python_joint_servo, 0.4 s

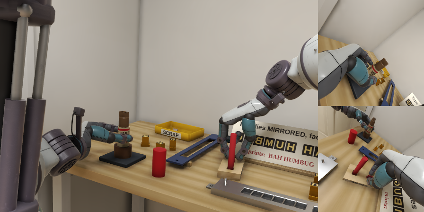R joints 79 44 -103 88 112 -40 -60, 627 -126 43, -1 0 -100, 6 100 0, 2, tips 22 42 152, 24 75 154, 9 55 91. L joints -20 0 -1 116 -41 -10 125, 510 182 76, 83 -53 -17, -53 -85 1, 46, tips 22 -24 153, 30 -91 155, 6 -91 155. Torso joints 568. Base. Camera -330 -309 366, 90 40 -20, 41 -91 5
right.servo_j([1.380, 0.764, -1.789, 1.537, 1.955, -0.701, -1.049])
right.gripper.move(0.002)
right.move_thumb(0.022, 0.042, 0.152)
right.move_index(0.024, 0.075, 0.154)
right.move_middle(0.009, 0.055, 0.091)
left.servo_j([-0.348, 0.001, -0.021, 2.026, -0.713, -0.168, 2.185])
left.gripper.move(0.046)
left.move_thumb(0.022, -0.024, 0.153)
left.move_index(0.030, -0.091, 0.155)
left.move_middle(0.006, -0.091, 0.155)
torso.move(0.568)
base.move(0.000, 0.000, 0.000)

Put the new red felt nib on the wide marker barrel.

right.servo_j([1.374, 0.762, -1.787, 1.532, 1.955, -0.699, -1.052])
right.gripper.move(0.000)
right.move_thumb(0.022, 0.044, 0.153)
right.move_index(0.024, 0.073, 0.154)
right.move_middle(0.008, 0.054, 0.093)
left.servo_j([-0.348, 0.001, -0.021, 2.025, -0.713, -0.167, 2.185])
left.move_middle(0.006, -0.091, 0.154)
